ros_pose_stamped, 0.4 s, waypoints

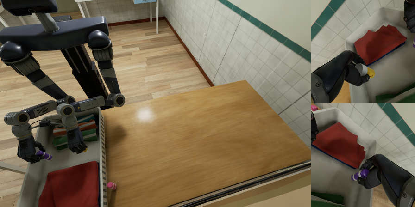R 492 -225 959, 0 0 -100, 100 -9 0, 21, tips 15 27 124, 21 62 126, 4 63 125, -12 57 122, -28 58 110. L 490 -33 947, 0 0 -100, -100 0 0, 29, tips 16 -24 124, 21 -68 125, 4 -68 126, -13 -62 122, -28 -64 109. Base. Camera 872 332 1733, -58 14 -80, 25 97 -1
right_pose: {position: {x: 0.4916, y: -0.2248, z: 0.9588}, orientation: {x: -0.737, y: -0.675, z: 0.001, w: 0.000}}
right_gripper: {position: 0.0208}
right_thumb: {thumb_x: 0.0150, thumb_y: 0.0269, thumb_z: 0.1241}
right_index: {index_x: 0.0207, index_y: 0.0622, index_z: 0.1258}
right_middle: {middle_x: 0.0043, middle_y: 0.0634, middle_z: 0.1254}
right_ring: {ring_x: -0.0122, ring_y: 0.0569, ring_z: 0.1218}
right_little: {little_x: -0.0277, little_y: 0.0579, little_z: 0.1095}
left_pose: {position: {x: 0.4905, y: -0.0327, z: 0.9467}, orientation: {x: 0.707, y: -0.707, z: -0.001, w: 0.001}}
left_gripper: {position: 0.0290}
left_thumb: {thumb_x: 0.0158, thumb_y: -0.0239, thumb_z: 0.1241}
left_index: {index_x: 0.0212, index_y: -0.0676, index_z: 0.1253}
left_middle: {middle_x: 0.0038, middle_y: -0.0683, middle_z: 0.1256}
left_ring: {ring_x: -0.0125, ring_y: -0.0623, ring_z: 0.1219}
left_little: {little_x: -0.0277, little_y: -0.0642, little_z: 0.1089}
base: {forward: 0.0000, left: 0.0000, turn_left: 0.000}

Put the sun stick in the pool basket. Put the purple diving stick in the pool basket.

right_pose: {position: {x: 0.4938, y: -0.2255, z: 0.9136}, orientation: {x: -0.734, y: -0.679, z: 0.001, w: 0.000}}
right_gripper: {position: 0.0060}
right_thumb: {thumb_x: 0.0165, thumb_y: 0.0407, thumb_z: 0.1204}
right_index: {index_x: 0.0201, index_y: 0.0520, index_z: 0.1227}
right_middle: {middle_x: 0.0039, middle_y: 0.0594, middle_z: 0.1235}
right_ring: {ring_x: -0.0122, ring_y: 0.0576, ring_z: 0.1218}
left_pose: {position: {x: 0.4923, y: -0.0323, z: 0.9010}, orientation: {x: 0.708, y: -0.706, z: -0.001, w: 0.001}}
left_gripper: {position: 0.0145}
left_thumb: {thumb_x: 0.0148, thumb_y: -0.0369, thumb_z: 0.1211}
left_index: {index_x: 0.0202, index_y: -0.0592, index_z: 0.1233}
left_middle: {middle_x: 0.0045, middle_y: -0.0625, middle_z: 0.1237}
left_ring: {ring_x: -0.0126, ring_y: -0.0632, ring_z: 0.1220}
left_little: {little_x: -0.0276, little_y: -0.0647, little_z: 0.1089}
base: {forward: 0.0000, left: 0.0002, turn_left: 0.000}
